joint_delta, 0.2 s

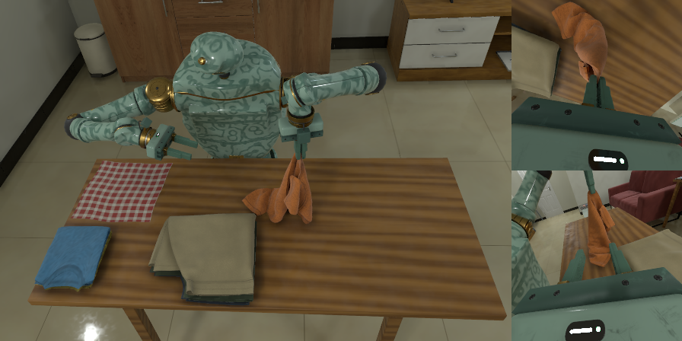R joints 81 70 -47 140 127 -36 -14, 440 -87 987, 18 96 -21, 98 -19 0, 45. L joints 156 46 -104 98 -106 133 15, 511 247 1032, 0 0 -100, -20 98 0, 4. Torso joints 118. Base. Camera 1371 228 1827, -70 -9 -70, -6 100 -7

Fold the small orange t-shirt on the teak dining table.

R511498508493516488506500 L484521495516494481488496 B500500500
